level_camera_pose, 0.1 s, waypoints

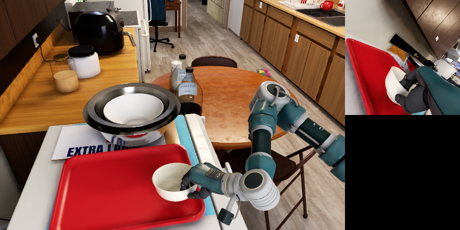R 42 599 521, -35 89 29, -69 -46 56, 0, tips 19 39 123, 24 56 125, 9 51 125, -12 53 121, -27 61 109. Camera 1677, 0 55 84, 100 1 0
R511650380465589529431454556000t500500500i500500500m500500500r500500500l500500500

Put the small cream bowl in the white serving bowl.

R510648382465589530431454555000t500532483i495480490m497489493r500497499l499499500
